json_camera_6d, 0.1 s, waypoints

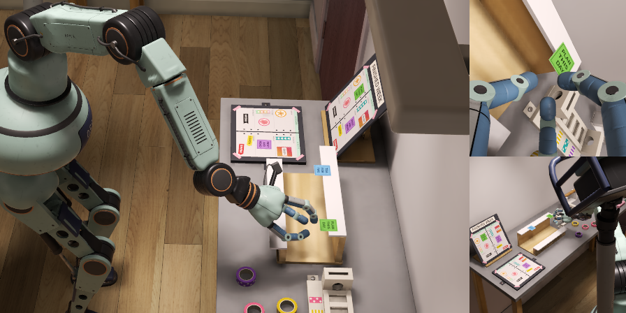R 162 153 1775, 82 41 40, 28 33 -90, 24, tips 0 -20 147, 17 10 146, -17 10 147. Base. Camera 1467, 4 -71 -70
{"arm": {"position": [0.162, 0.153, 1.775], "rotation": [0.502, -0.851, -0.153, 0.278, 0.327, -0.903], "gripper": 0.024, "thumb": [0.000, -0.020, 0.147], "index": [0.017, 0.010, 0.146], "middle": [-0.017, 0.010, 0.147]}, "base": [0.000, 0.000, 0.000]}

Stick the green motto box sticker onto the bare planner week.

{"arm": {"position": [0.165, 0.152, 1.776], "rotation": [0.502, -0.851, -0.154, 0.278, 0.327, -0.903], "gripper": 0.023, "thumb": [0.000, -0.020, 0.147], "index": [0.017, 0.010, 0.146], "middle": [-0.017, 0.010, 0.147]}, "base": [0.000, 0.001, 0.000]}
